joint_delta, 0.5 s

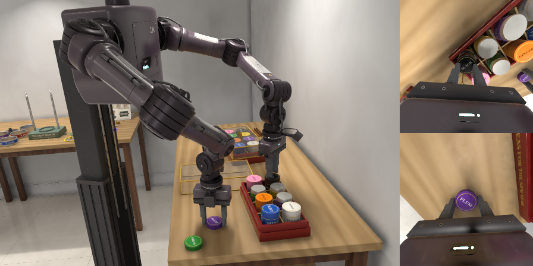R joints 63 25 -114 95 -55 -27 65, 333 -87 14, 0 -1 -100, 100 3 0, 53. L joints 73 24 -101 76 -68 -11 -64, 498 113 100, 0 0 -100, -42 -91 0, 30. Torso joints 878. Base. Camera 566 -909 613, -28 90 -33, 96 28 -7

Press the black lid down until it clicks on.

R503501503501494504501491 L482483490462523501480500 B500500500
